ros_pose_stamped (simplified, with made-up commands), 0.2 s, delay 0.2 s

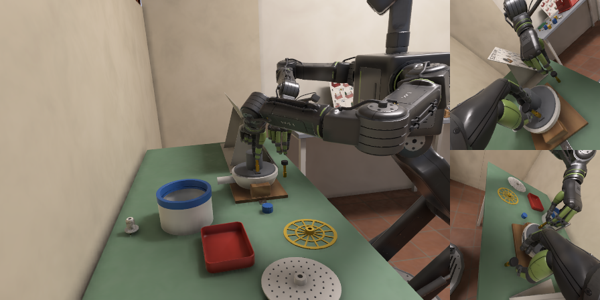R 376 -13 110, 0 0 -100, 45 90 0, 32, tips 15 23 124, 24 70 125, 6 71 125, -10 40 66, -22 39 60. L 482 117 145, 4 -21 -98, -1 98 -21, 17, tips 14 -31 124, 24 -62 126, 7 -64 126, -9 -40 59, -21 -40 53. Base. Camera 535 1030 457, 5 -95 -31, -100 -3 -7
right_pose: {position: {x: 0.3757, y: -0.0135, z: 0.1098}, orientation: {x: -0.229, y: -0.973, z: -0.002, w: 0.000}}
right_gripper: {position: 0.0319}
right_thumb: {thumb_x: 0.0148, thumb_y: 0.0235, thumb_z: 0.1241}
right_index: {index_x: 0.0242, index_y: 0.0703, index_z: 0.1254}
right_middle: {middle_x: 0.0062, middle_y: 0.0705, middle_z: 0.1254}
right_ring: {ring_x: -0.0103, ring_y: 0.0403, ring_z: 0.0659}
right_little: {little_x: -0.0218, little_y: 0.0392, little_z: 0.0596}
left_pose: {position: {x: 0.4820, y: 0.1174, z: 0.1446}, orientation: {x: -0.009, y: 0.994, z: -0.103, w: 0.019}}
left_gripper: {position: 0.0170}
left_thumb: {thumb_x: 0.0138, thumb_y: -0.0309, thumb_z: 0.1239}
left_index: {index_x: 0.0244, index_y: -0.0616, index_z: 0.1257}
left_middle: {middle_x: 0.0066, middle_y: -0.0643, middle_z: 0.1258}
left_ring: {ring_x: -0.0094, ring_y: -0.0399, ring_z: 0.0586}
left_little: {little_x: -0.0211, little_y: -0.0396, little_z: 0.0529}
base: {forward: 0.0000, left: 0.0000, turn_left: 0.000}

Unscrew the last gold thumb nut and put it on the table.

right_pose: {position: {x: 0.3761, y: -0.0138, z: 0.1098}, orientation: {x: -0.229, y: -0.973, z: -0.002, w: 0.000}}
right_thumb: {thumb_x: 0.0150, thumb_y: 0.0236, thumb_z: 0.1241}
right_index: {index_x: 0.0242, index_y: 0.0702, index_z: 0.1254}
right_middle: {middle_x: 0.0062, middle_y: 0.0707, middle_z: 0.1255}
right_ring: {ring_x: -0.0104, ring_y: 0.0400, ring_z: 0.0654}
right_little: {little_x: -0.0210, little_y: 0.0384, little_z: 0.0588}
left_pose: {position: {x: 0.4824, y: 0.1162, z: 0.1454}, orientation: {x: -0.311, y: 0.949, z: -0.052, w: -0.004}}
left_gripper: {position: 0.0015}
left_thumb: {thumb_x: 0.0176, thumb_y: -0.0452, thumb_z: 0.1198}
left_index: {index_x: 0.0225, index_y: -0.0536, index_z: 0.1227}
left_middle: {middle_x: 0.0055, middle_y: -0.0541, middle_z: 0.1216}
left_ring: {ring_x: -0.0105, ring_y: -0.0411, ring_z: 0.0561}
left_little: {little_x: -0.0210, little_y: -0.0405, little_z: 0.0516}
